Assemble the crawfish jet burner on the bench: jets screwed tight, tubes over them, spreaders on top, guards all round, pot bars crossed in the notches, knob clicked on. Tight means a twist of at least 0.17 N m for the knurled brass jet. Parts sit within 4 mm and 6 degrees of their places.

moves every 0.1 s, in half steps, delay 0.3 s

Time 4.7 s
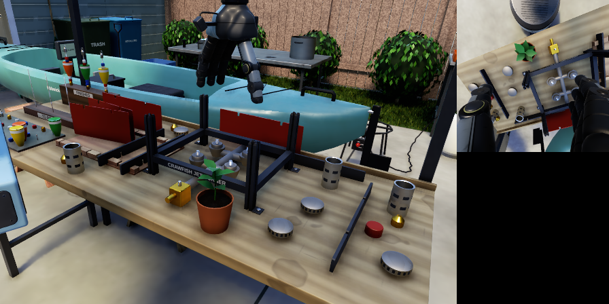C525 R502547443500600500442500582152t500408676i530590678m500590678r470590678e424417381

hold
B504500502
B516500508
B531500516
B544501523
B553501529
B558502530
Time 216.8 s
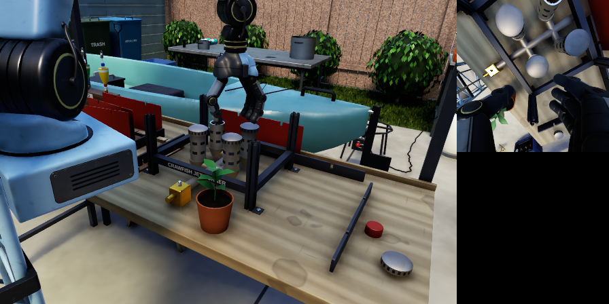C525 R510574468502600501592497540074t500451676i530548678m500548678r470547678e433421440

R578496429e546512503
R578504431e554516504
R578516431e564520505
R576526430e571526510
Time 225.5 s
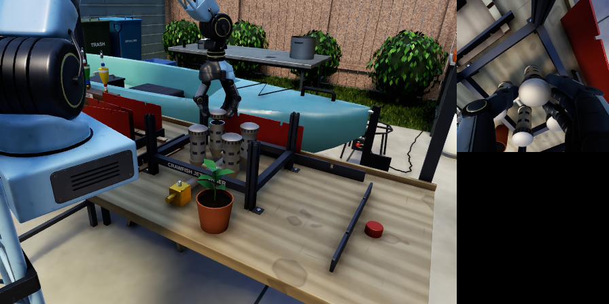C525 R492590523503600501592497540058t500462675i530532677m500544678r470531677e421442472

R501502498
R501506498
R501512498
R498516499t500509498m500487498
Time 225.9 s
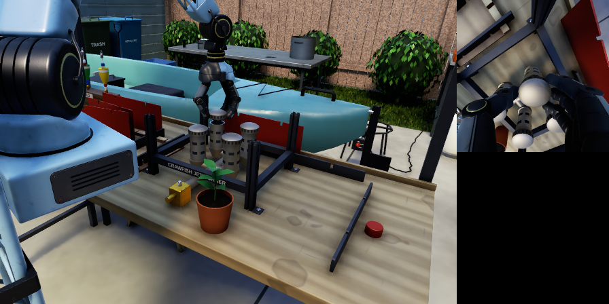C525 R492590523503600501592497540058t500462675i530532677m500544678r470531677e421442472

R500518500t500503500i500499500m500496500r500499500e499510513
R500514500t500499500i500501500m500501500r500501500
R500510500
R501506498t500499500i500501500m500501500r500502500
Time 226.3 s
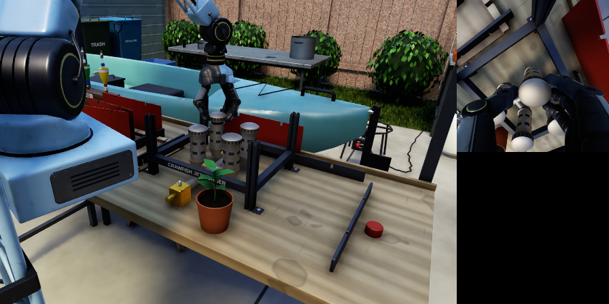C525 R492594523503600501592497540058t500462675i530532677m500544678r470531677e421444474

R501502498i500501500
Rt500498500i500502500m500501500r500502500
Rm500501500
Rm500501500
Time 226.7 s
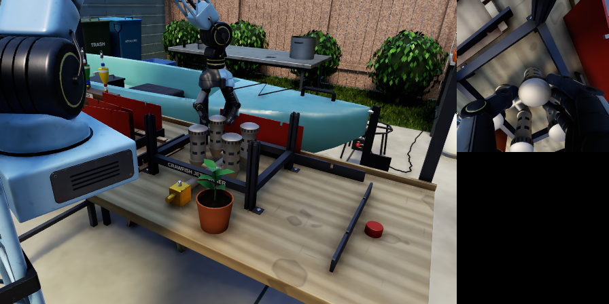C525 R492596523503600501592497540064t500459676i530535677m500546679r470534677e422445475

Ri500501500m500501500r500501500
R500502500t500495500i500507500m500504500r500507500
R500500500t500493500i500510500m500506499r500511500
R500492500i500509500m500504499r500510500
R500482500i500506501m500501500r500506501
R503470499m500499500r500503501
R506460502500498500500t500502500i500498500m500498500r500498500
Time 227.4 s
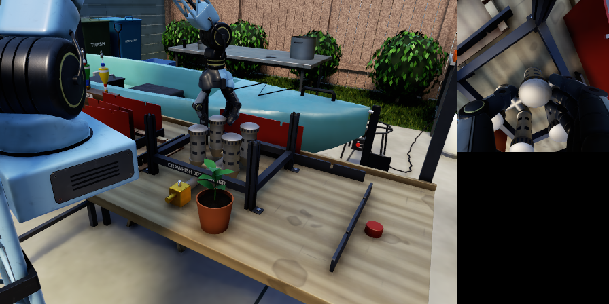C525 R492596523503600501592497540073t500454676i530542677m500551678r470542677e422444475

R512452509501494498500t500506500i500493500m500495500r500494500
R522452515501490498500t500509500i500490500m500492500r500491500
R536460522503486499500t500511500i500489500m500490500r500489500
R549472529503480499500t500512500i500489500m500489500r500489500e525504501
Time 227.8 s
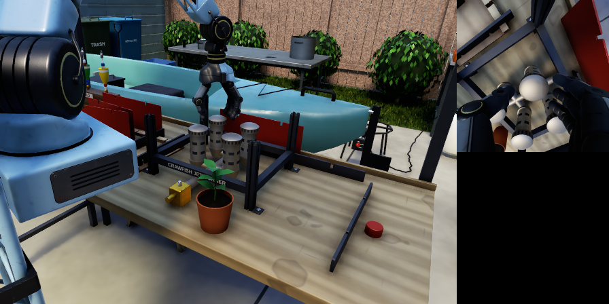C525 R493589524503600501591497541074t500453676i530545678m500550678r470545678e421441471

R557486537503476497500t500512500i500489500m500489500r500488500e534514513
R563500543506474496500t500512500i500489500m500488500r500488500e544522519
R566510546506472496500t500512500i500489500m500488500r500488500
R568518545506472496500t500510500i500495500m500488500r500495500
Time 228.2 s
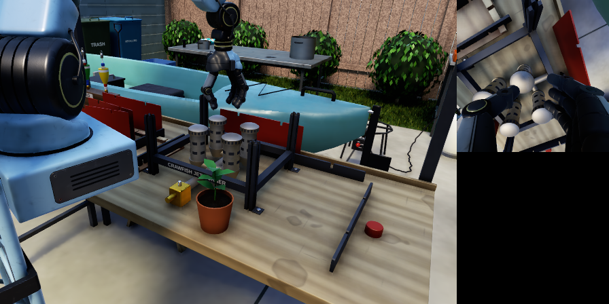C525 R501581529505600503585495552050t500465676i530532678m500538678r470532678e426441471

R566524545505472493500t500505500i500495500m500489500r500495500
R565530544505472493500t500504500i500496500m500495500
R562534541506474496500t500500501i500499500r500499500
R557534537506476496500t500504499i500498499m500499499r500498499
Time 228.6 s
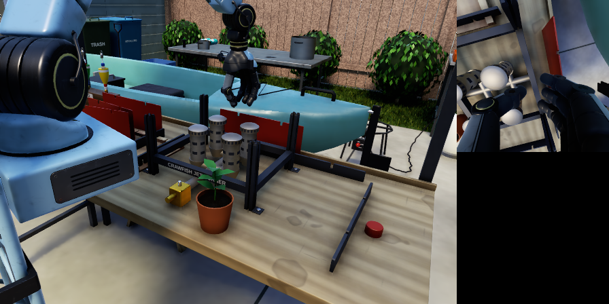C525 R515584539506600507572491568023t500478676i530521678m500524678r470521678e437448476

R546530530504480495500t500501500i500499500m500498500r500499500
R534526524504484495500t500502499i500499500m500499500r500499500
R522518515503490497500t500505498i500497499m500497499r500498499e515518510
R512512507t500499500i500499500m500498500r500499500e506512507
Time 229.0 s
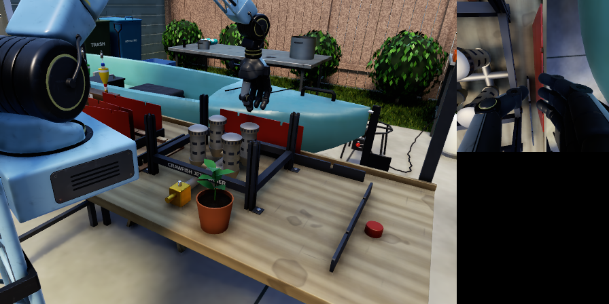C525 R528591547508599511558487581016t500480676i530519678m500520678r470518678e449456480

R503504503501498498500
R500502500t500498501
hold
hold
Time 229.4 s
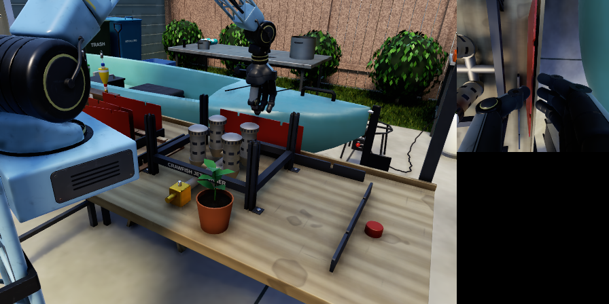C525 R533594550508599513552485584012t500482675i530517678m500518678r470517677e451460482

R500506500
R500510500
R500518500
R500524500
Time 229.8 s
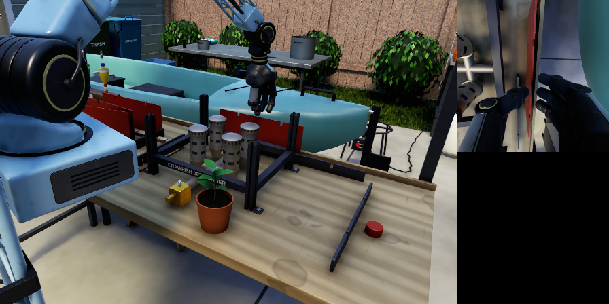C525 R533594550509599513552485584013t500481676i530517678m500517678r470517678e451460482

R500528500
R500526500t500501500i500499500m500498500r500499500
R501520498t500504500i500495500m500495500r500496500
R501516498t500504500r500496500
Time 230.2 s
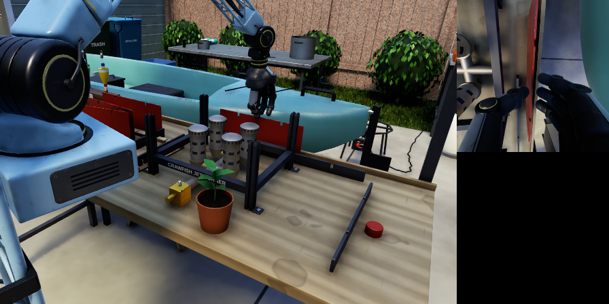C525 R532600550509599513552485584013t500481676i530517678m500517678r470517678e453462483

R500512500t500504500i500495500m500495500r500496500
R498508499t500504500i500495500m500495500r500496500
Rt500504500i500495500m500495500r500496500
Rt500502500i500495500m500495500r500495500
